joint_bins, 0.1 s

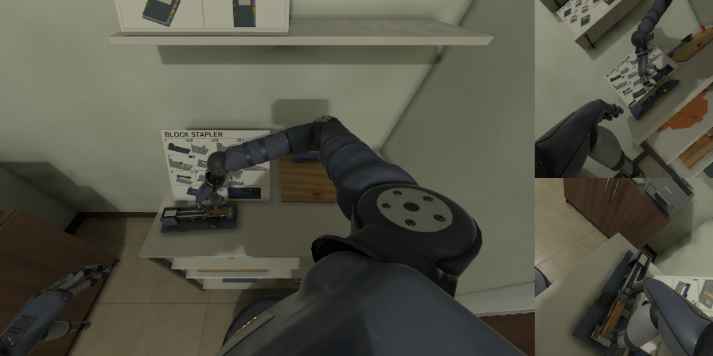R joints 72 42 -95 98 72 -52 6, 505 -132 881, -15 -18 -97, 57 79 -24, 54, tips 15 13 125, 24 81 126, 6 83 126, -10 40 66, -21 39 60. L joints 107 81 -145 124 -129 -5 -163, 424 225 957, 27 -32 -91, -58 69 -42, 96, tips 15 12 123, 21 -106 124, 4 -106 125, -13 -107 122, -28 -104 102. Torso joints 760. Base. Head -41 49. Camera 110 -50 1467, 49 -42 -76, -65 -76 0

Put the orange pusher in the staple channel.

130 129 129 130 129 125 130 118 128 129 128 128 125 128 128 128 128 128 128 128 128 128 128 128 128 128 128 128 128 128 255 128 128 128 128 128 128 128 128 128 128 128 128 128 128 128 128 128 128 128 128 128
